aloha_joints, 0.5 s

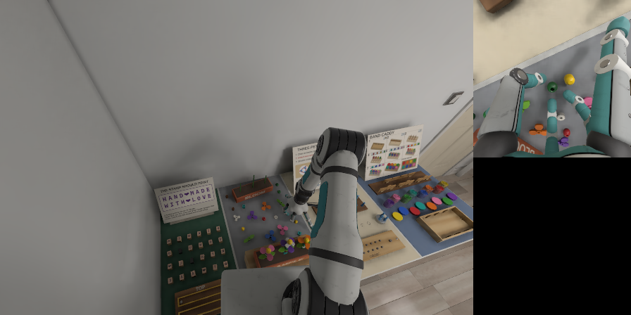R joints 19 62 102 -1 15 -133, 510 -155 26, 0 0 -100, -41 91 0, 41, tips 0 -29 147, 109 -35 133, 17 23 147, -17 23 147, -109 -35 133. Torso joints 824. Base. Camera 23 182 1009, 69 -4 -72, -5 -100 0
[0.332, 1.090, 1.785, -0.012, 0.269, -2.313, 0.26, 0.000, -0.029, 0.147, 0.109, -0.035, 0.133, 0.017, 0.023, 0.147, -0.017, 0.023, 0.147, -0.109, -0.035, 0.133, 0.824, 0.000, 0.000, 0.000]

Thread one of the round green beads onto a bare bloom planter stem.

[0.332, 1.124, 1.761, -0.012, 0.258, -2.313, 0.26, 0.000, -0.029, 0.147, 0.113, -0.036, 0.129, 0.017, 0.023, 0.147, -0.017, 0.023, 0.147, -0.112, -0.036, 0.129, 0.824, 0.000, 0.000, 0.000]
